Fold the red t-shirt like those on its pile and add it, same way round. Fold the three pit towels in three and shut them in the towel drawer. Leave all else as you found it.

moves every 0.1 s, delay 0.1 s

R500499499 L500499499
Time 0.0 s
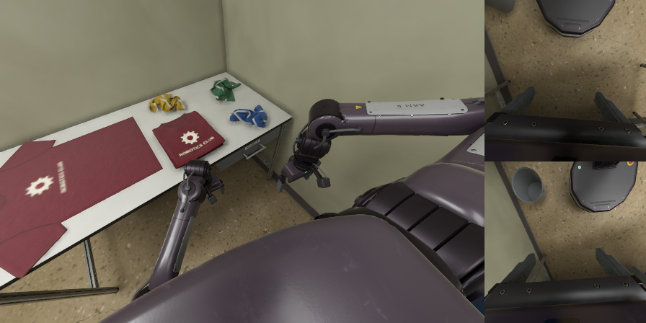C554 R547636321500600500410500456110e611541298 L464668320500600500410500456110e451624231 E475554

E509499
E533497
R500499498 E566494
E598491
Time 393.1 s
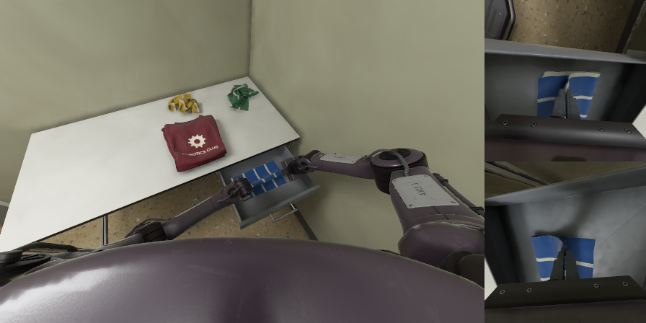C558 R558709358484594532542535416002e590585292 L500709332498594534454469583002e438622258 E500557

R506515485496500497500 L506515485496500498500
R506515485496500497500 L505516485496501498500
R505514486496500498500 L505514486496501498500
R503508491 L503508491
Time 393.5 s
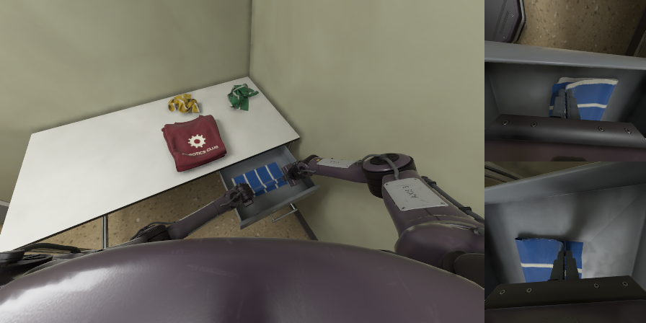C558 R561716352487596525543528414002e587589292 L503716325501596528454475585002e441623256 E500557

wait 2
R499499499
L499500499
R500502497499501500500 L500503498
R500504496499501500511 L501505498500500500511
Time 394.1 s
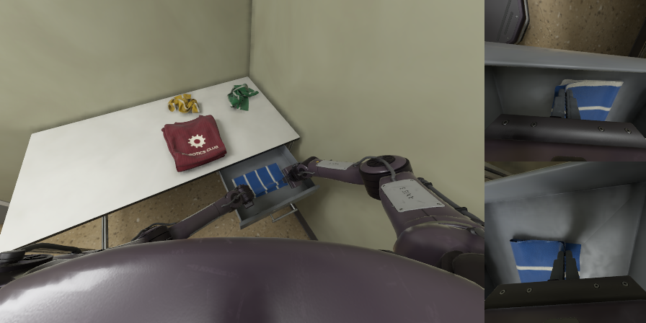C558 R561717352488596525543528414002e587589292 L503717325501596528454476586002e442623256 E500557

R500503496 L500503498
R500500497500500500522 L500499498500500499522
R500497498 L500498497
R499496498500499499507e498496503 L499497498500500500523
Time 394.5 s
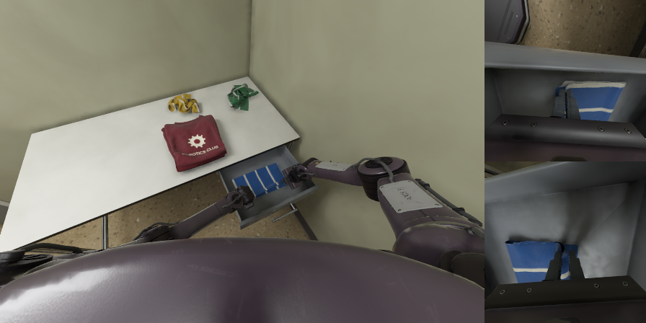C558 R562718350488596524542527413024e587590291 L504718324502596527454476586012e442623255 E500557

R499496499e497496504 L499496499
R499495499500500500500 L499496499
R500493499 L499494498
R500490498 L500490498
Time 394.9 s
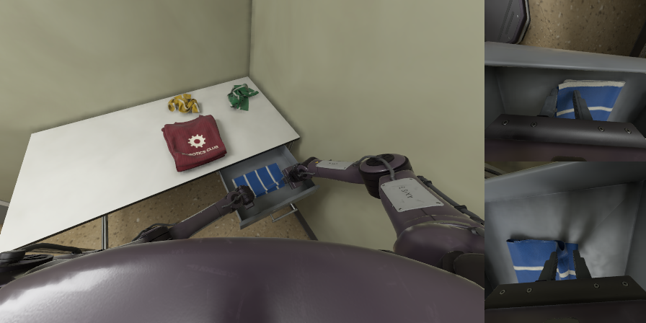C558 R562717350488596524543527414028e588588292 L504717324501596527454476586028e442623255 E500557

R500485497501500500500 L500485498501499500500
R499479498503500501500 L500480499502499501500
R500470499504500502500 L499472499504500502500
R500463500505500503500 L499463499506500503500
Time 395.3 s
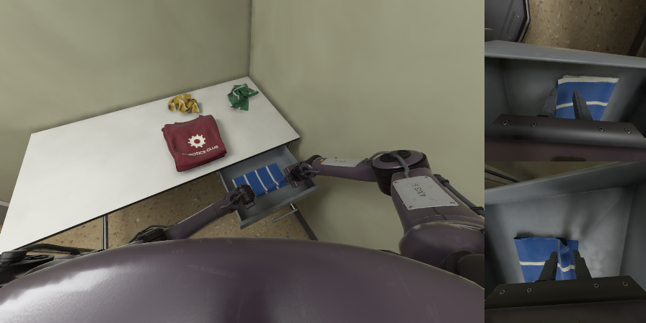C558 R562709350487595527542530414028e596581291 L504709323500596529454474585028e437623254 E500557

R499458499507500503500 L499458499507499503500
R498455499508500504500e528474487 L499456500508498503500
R499454500508500504500e526474485 L499455500508498504500
R499455500508500504500e525477481 L499455500508499504500
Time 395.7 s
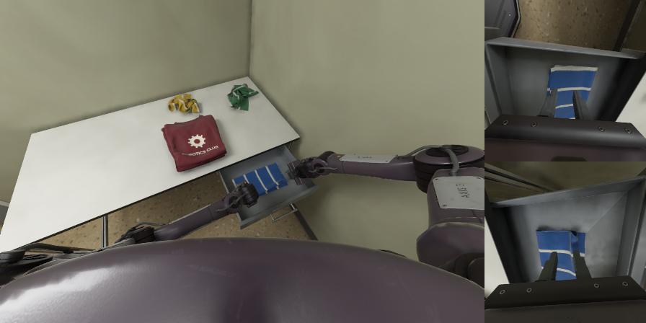C558 R562690350482591537540541418028e609569285 L504691323495592540454463580028e429621258 E500557

R499455499508500504500e523481479 L499455500508499504500
R499455499508500504500e521482478 L499455499508498505500
R499455499508500504500e519483477 L499454499509498505500
R499458499508499504500e516485478 L499457500509499505500
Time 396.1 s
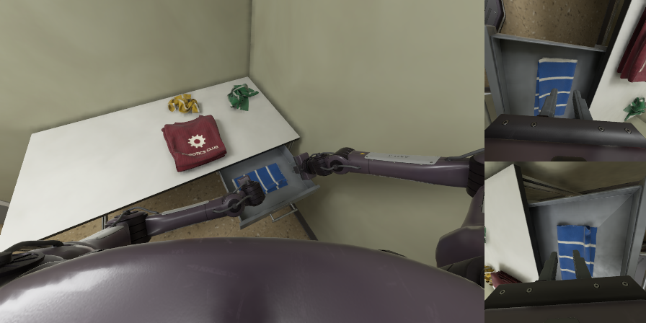C558 R562671350477585548537553424028e620561274 L504671323488585551455450574028e424614270 E500557

R499474500e508492488 L499474500506499503500
R499492500501500501500
R499499500
hold
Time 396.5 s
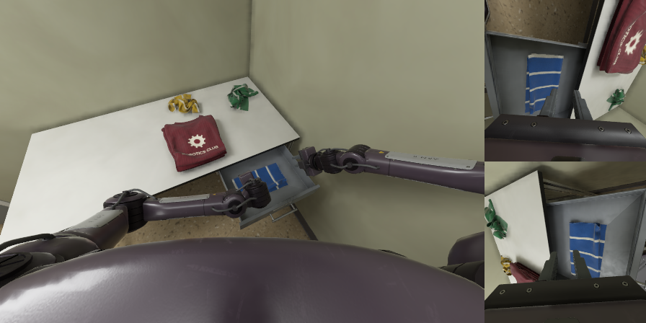C558 R562662350474581552536558427028e622558271 L504662324485581556456443570028e424610276 E500557

hold
hold
hold
L500499499
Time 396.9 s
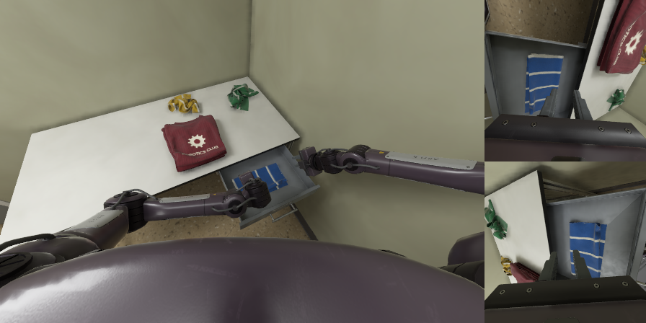C558 R562662350474581552536558427028e622558271 L504662323485581556456443570028e424610276 E500557

hold
L499499499
hold
hold
R493495506497502499500 L486485503503503502500
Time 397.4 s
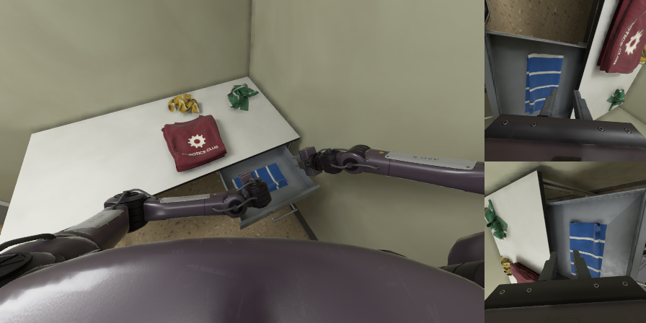C558 R562662350474581552536558427028e622558271 L504662323485581556456443570028e424610276 E500557

R486491513494504497500 L473471508507506503500
R483488517493505497500 L467467511508507504500
R483489516492505497503 L466468511508506504500
R485489515492505497500 L469467509508506504500
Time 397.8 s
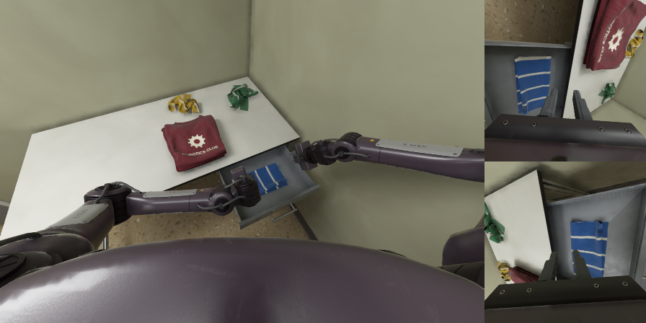C558 R557658356480586546533551420028e616557281 L493650327486575565465435567028e410600280 E500557

R486488515493506497500 L470466508508506504500
R486488514493506497500 L470466509508506504500
R485489514493505497500 L470467509508507505500
R484488516493505497500 L469467509508507505500
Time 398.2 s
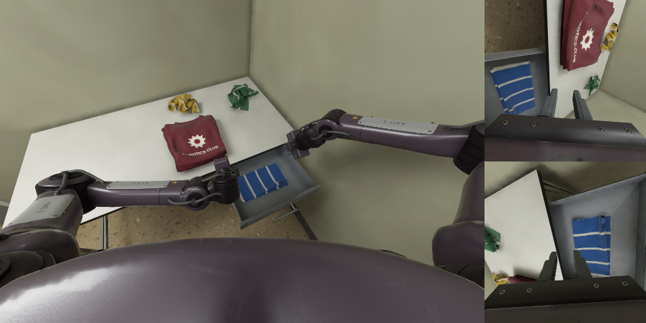C558 R550654363487592537528540413031e606555291 L480635332489565575476425562028e395585279 E500557

R484488515492505497500 L469467509508506504500
R485489514492505497500 L469467509508506504500
R485489515493505497500 L470467509508506504500
R485488515493505497503 L470467508508506504500
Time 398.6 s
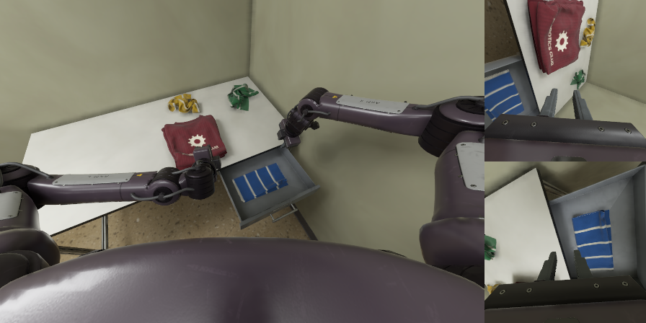C558 R544649370494596527522528407031e592553300 L466621336493555583487417554028e382569272 E500557

R486488515493505497500 L470467508508507504500
R486488514493505497500 L470467508508507504500e480466465
R487489513493505498500 L472470507507506504500e482476463
R491493507496503499500 L483482503505503502500e491490477
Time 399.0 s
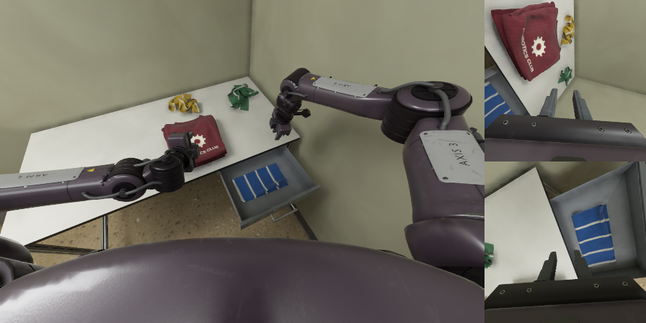C558 R537644377499599516516516403033e575552307 L453606340498545589498411545028e373554256 E500557

L495494500502501501500
L502499499
hold
hold
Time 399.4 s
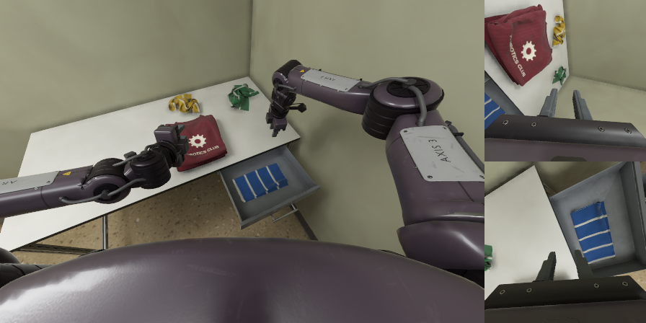C558 R536643379500599514514514402034e573552308 L450603341500542591500409542028e373554254 E500557

hold
hold
hold
hold
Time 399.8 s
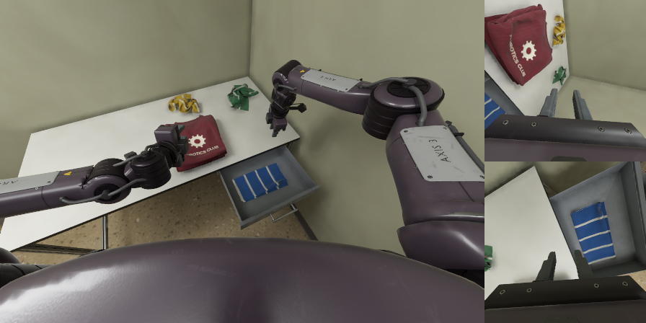C558 R536643379500599514514514402034e573552308 L450603341499542591500409542028e373554254 E500557

R503499499 L502501498
L502502498
R502499498
hold
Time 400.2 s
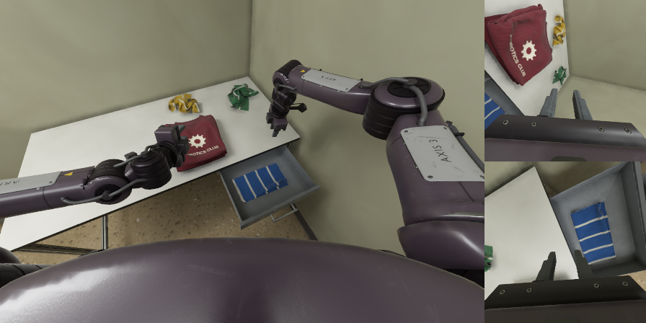C558 R536643379500599514514514402034e573552308 L450603341499542591500409542028e373554254 E500557

hold
hold
B503502499
B508504499
B513507498
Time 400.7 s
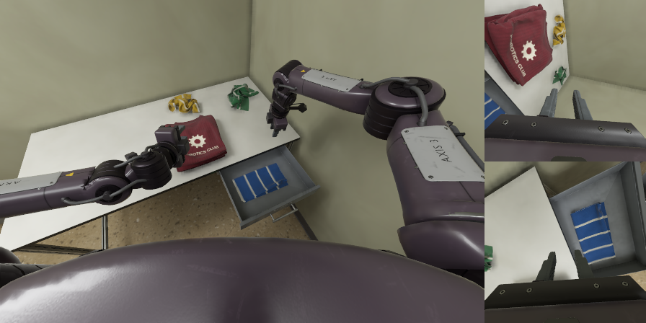C558 R536643379500599514514514402034e572552309 L450603341499542591500409542028e372554256 E500557

B518510497
B523513497
B528516496
B532518495
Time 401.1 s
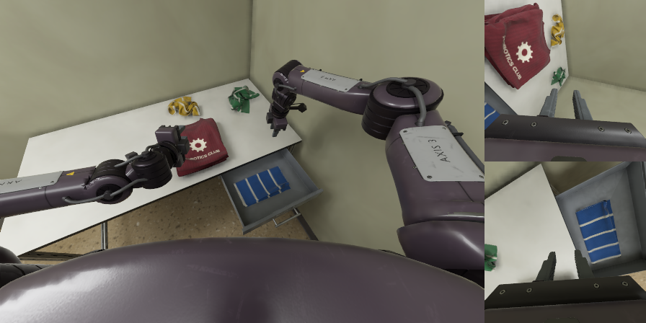C558 R536643379500599514514514402034e572552309 L450603342499542591500409542028e372554255 E500557

B536520495
B539522495
B542523494
B545524493
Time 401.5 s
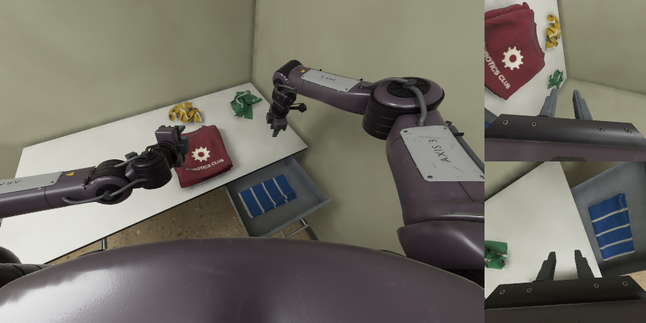C558 R536643379500599514514514402034e571552310 L450603341499542591500409542028e371554258 E500557

B547526493
B548527493
B549527492
B549527492
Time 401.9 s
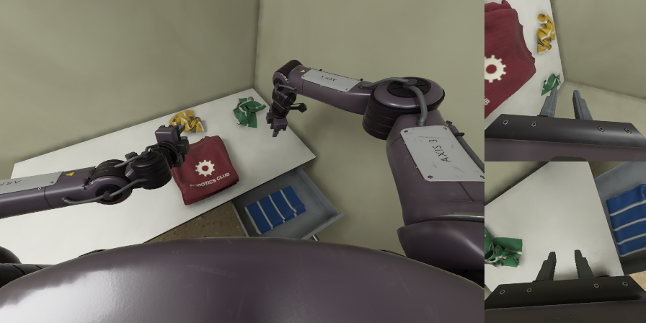C558 R536643379500599514514514402034e572552310 L450603341499542591500409542028e371554258 E500557

B548527493
B547526493
B545525493
B543524494
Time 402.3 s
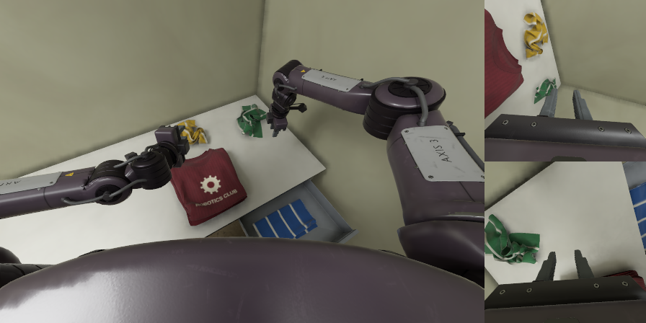C558 R536643378500599514514514402034e572552310 L451603341499542591500409542028e372554257 E500557

B541522494
B537520494
B533518495
B529516496
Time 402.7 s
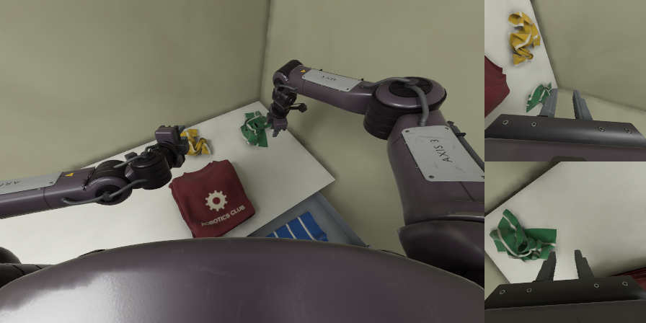C558 R536643378500599514514514402034e574552307 L451603341499542591500409542028e373554254 E500557

B525514497
B520511497
L501500497 B515508498
B509506498
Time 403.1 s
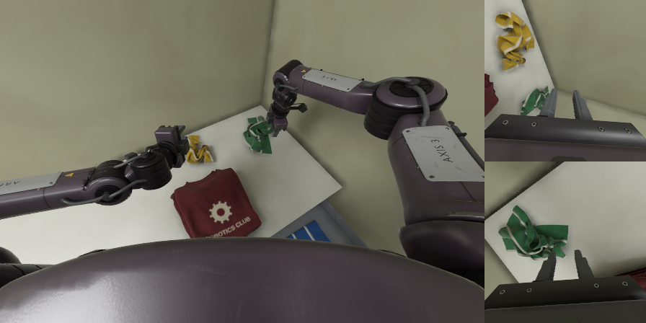C558 R537643378500599514514514402034e574552307 L451603341499542591500409542028e373554254 E500557

B504503499
hold
hold
hold
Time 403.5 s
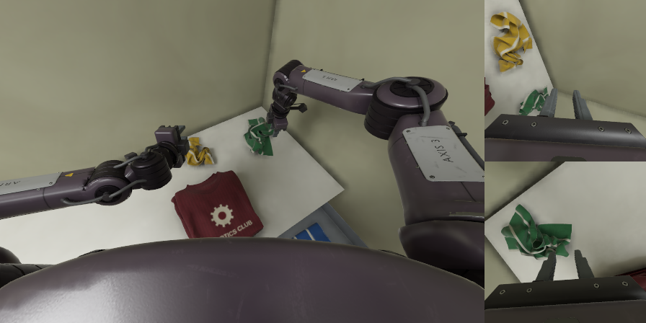C558 R536643378500599514514514402034e574552307 L451603341499542591500409542028e373554254 E500557

hold
hold
hold
hold
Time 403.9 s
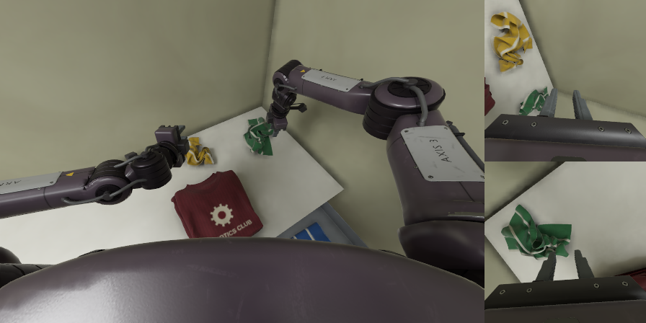C558 R536643379500599514514514402034e573552308 L450603341499542591500409542028e373554254 E500557

hold
hold
hold
R501502499 L501504498
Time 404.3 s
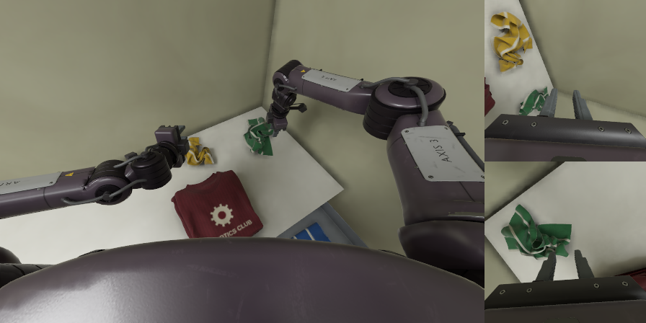C558 R536643379500599514514514402034e573552308 L450603341499542591500409542028e373554254 E500557

R501509498e496511501 L501510498e501509502
R501516498e497519501 L501516498e500518500
R501521498e496524501 L501522498e500524501
R501524499e495526501 L501526498e502524505
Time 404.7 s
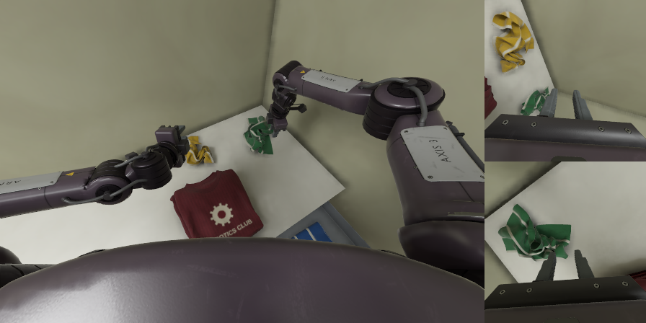C558 R536643378500599514514514402034e573553308 L451603341499542591500409542028e373555255 E500557

R501526499e495526501 L501527498e502522507
R501524498e495524501 L501525498e502522505
R501520498e496522501 L501521498e501522502
R501519498e496522501 L500520498e501521502
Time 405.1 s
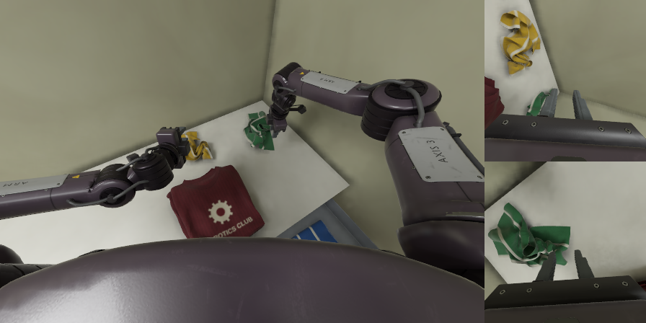C558 R536645378500599514514514402034e573554308 L451605341499542591500409542028e373555256 E500557

R501515498e496518501 L500517497e500517501
R501515498e496518501 L501516498e500516501
R501517499e496520501 L501518498e500519501
R501519499e496521501 L501519498e500520501
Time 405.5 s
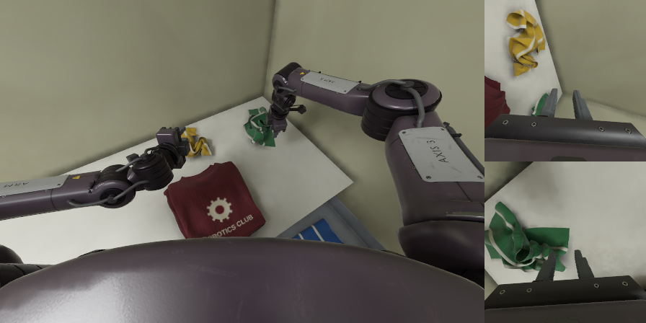C558 R536645379500599514514514402034e573554308 L450605341499542591500409542028e373555256 E500557

R501514499e497519501 L501516498e499519498
R501507498e498513501 L501509498e499514498
L501502497
hold
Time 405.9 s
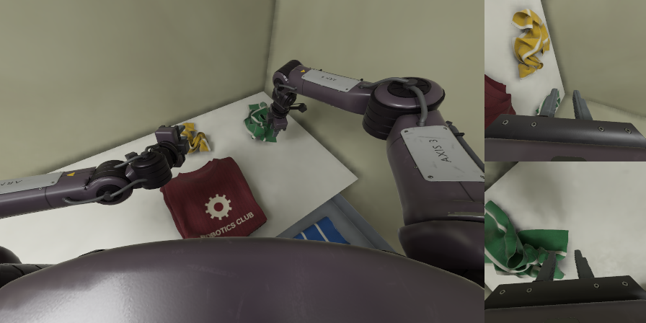C558 R536643378500599514514514402034e573552308 L450603341499542591500409542028e373554254 E500557

hold
hold
hold
hold
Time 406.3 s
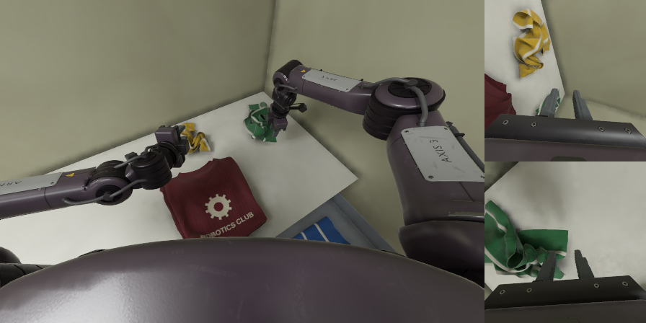C558 R536643379500599514514514402034e573552308 L450603341499542591500409542028e373554255 E500557

Re499512499
Re499519500
Re498519499
Re497518499
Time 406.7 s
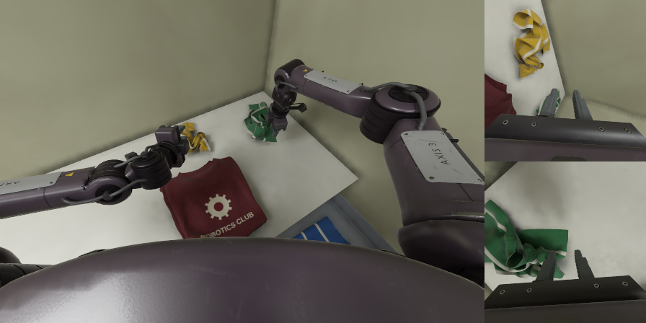C558 R536643379500599514515514402034e574558307 L450603341499542591500409542028e373554254 E500557

R501500499e496517499
Re496517498
Re495516498
Re494515498
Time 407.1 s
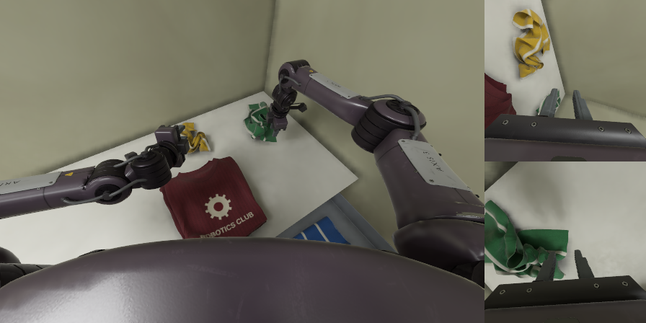C558 R536643379500599514514514402034e574565306 L450603341499542591500409542028e373554254 E500557

Re494514498
Re493515498
Re493513498
R502505501498501500500
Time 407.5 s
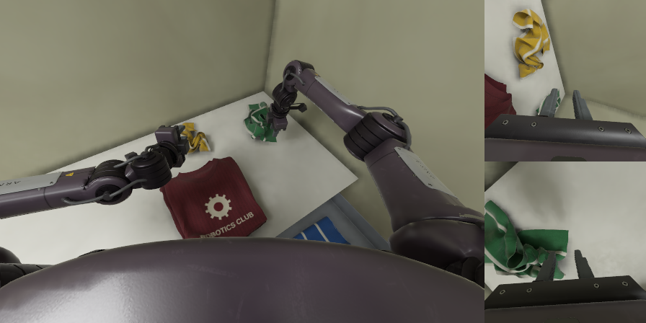C558 R536643379500599514514514402034e572572305 L450603341499542591500409542028e373554254 E500557

R504512506496502500500
R504514508495502501500
R503510505496501500500
R503503508500501500500e472491503
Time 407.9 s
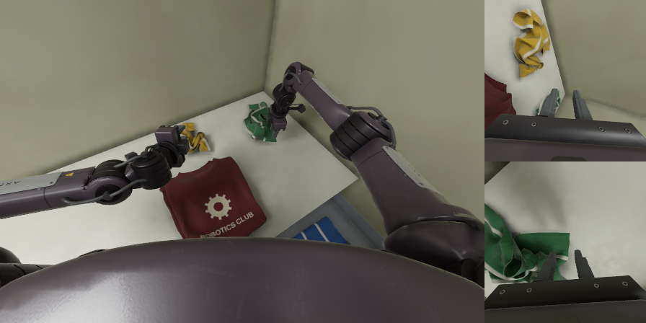C558 R537648382500600507512507401034e560568308 L450603341499542591500409542028e373554254 E500557

R505502510e479494501
R504510501497501500500e484498500
R502515496495501500500e495508498
R503515497495502500500e502511498
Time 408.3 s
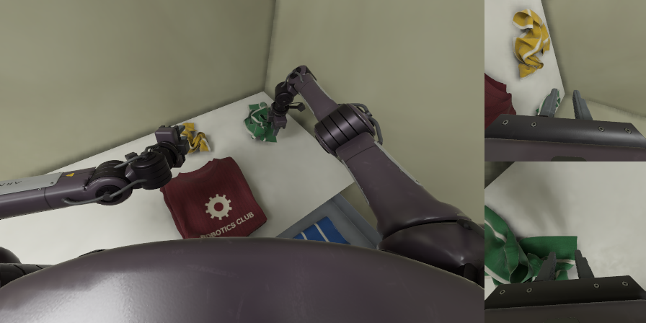C558 R538651385500600505511505401034e554568308 L451603341499542591500409542028e373554254 E500557

R505513501496502500500e500511497
R503516499e500515496
R502517497e501518495
R502509498e500510497
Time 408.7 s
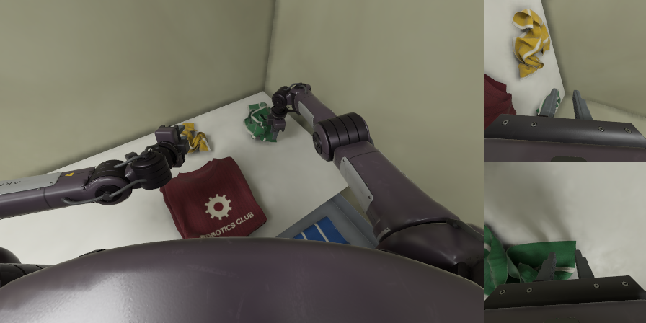C558 R539658385500600499509499400034e555572307 L450603341499542591500409542028e373554254 E500557

Re500503499
hold
hold
hold
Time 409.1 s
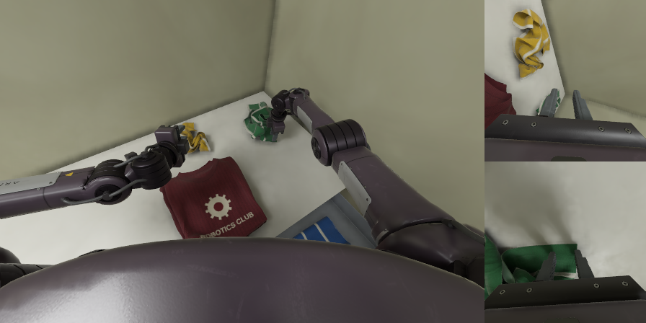C558 R539660385500600500509500400034e555574306 L450603341499542591500409542028e373554254 E500557

hold
hold
R501498497
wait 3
R501500497 L501502498
R501504497e500506499 L501505498e501504503
R501506496e500508500 L501507498e501506502
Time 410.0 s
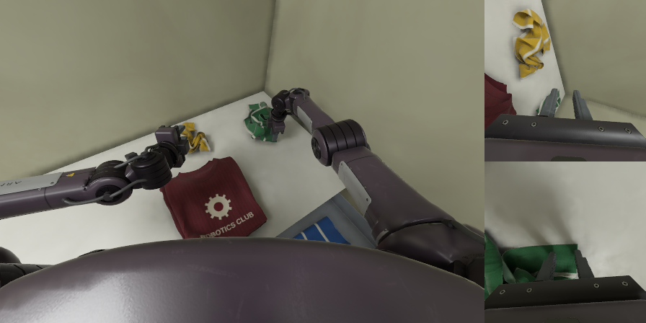C558 R539661385500600500509500400034e555575306 L451603341499542591500409542028e373554255 E500557

Re500505500
R501498498500500500497
R501498497500500500509
hold
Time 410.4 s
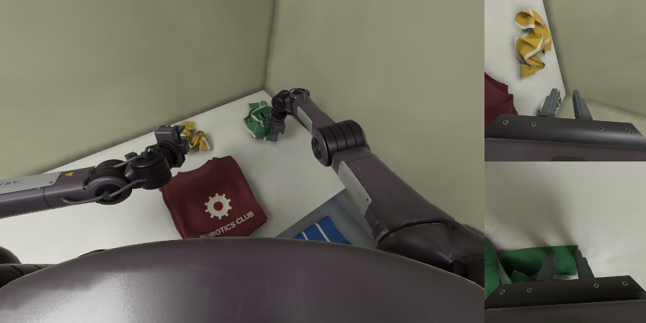C558 R539660385500600500509500400034e555575306 L451603341499542591500409542028e373553255 E500557

hold
R501499497
hold
hold
hold
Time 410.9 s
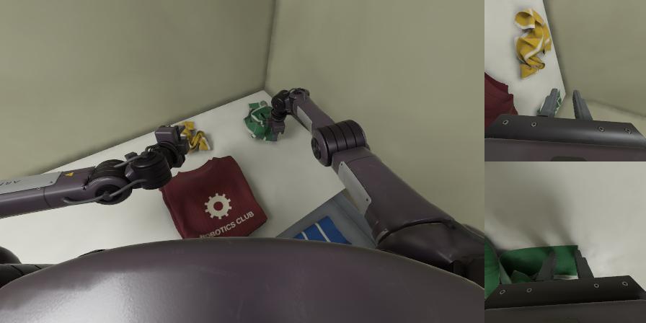C558 R539661385500600500509500400033e555575306 L451603341499542591500409542028e373553255 E500557

R501500496
R501501497
R501503497
R501504496
R501504496
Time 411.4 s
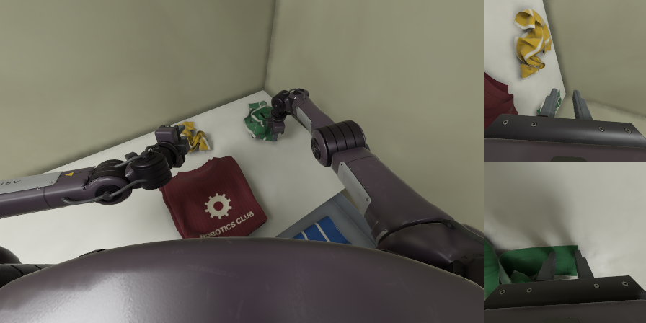C558 R539661386500600500509500400033e555575306 L451603341499542591500409542028e373554255 E500557

hold
R501503496500500501490
R501503496500500501490
R501503496500500500490 L501500499
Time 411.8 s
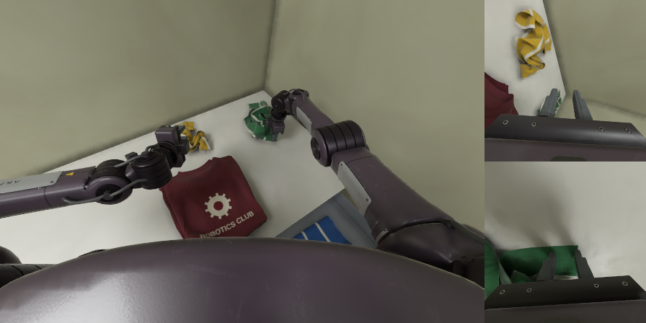C558 R539661386500600500509500400033e555575306 L451603341499542591500409542028e373554255 E500557

hold
R501502496
hold
R501502496500500500490
